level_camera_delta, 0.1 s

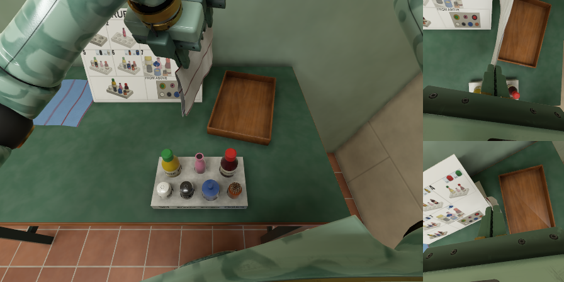R -10 226 526, 13 86 49, 97 -1 -24, 2. L -59 227 351, 10 91 41, 97 0 -24, 2. Base. Head -15 56. Camera 1326, 0 83 56, 100 0 0

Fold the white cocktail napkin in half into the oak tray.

R500500500500500500498 L500500500500500500498 B496470500
